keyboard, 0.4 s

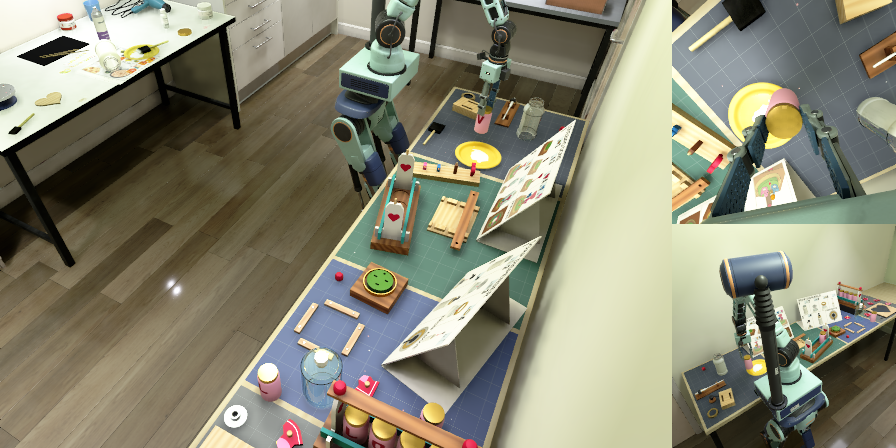R 567 969 1623, 1 100 0, 73 -1 69, 46. Base. Camera 1141, 1 70 72, 100 -1 0

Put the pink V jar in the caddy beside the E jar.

> a42 r19 s81 e9 x10
